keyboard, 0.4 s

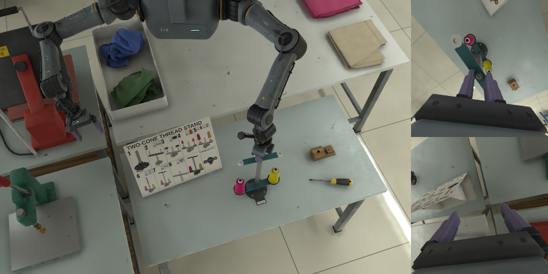R -575 1556 936, 27 94 -19, -95 23 -21, 94. L 160 1555 808, 0 100 0, 47 0 88, 25. Base. Camera 1899, -4 86 50, 100 4 0

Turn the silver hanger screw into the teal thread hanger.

L> q47
